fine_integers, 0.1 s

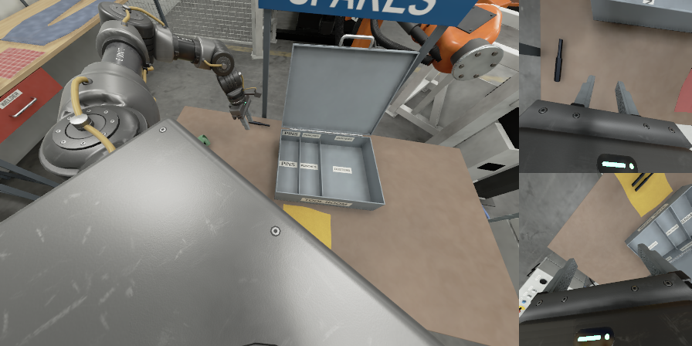R 408 -276 1317, 0 0 -100, 0 100 0, 110. L 491 463 961, 13 -26 -96, -89 -46 0, 38. Base. Head 42 62. Camera 98 43 1558, 35 32 -88, 67 -74 0
40831,-27605,131697,1,-31415,-5,11000,49050,46288,96088,25303,-15388,3778,3830,0,0,0,7335,10799

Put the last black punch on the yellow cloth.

40839,-27618,131687,-4,-31410,-4,11000,52358,50128,96754,25093,-15262,4212,3830,0,2,-6,7327,10792
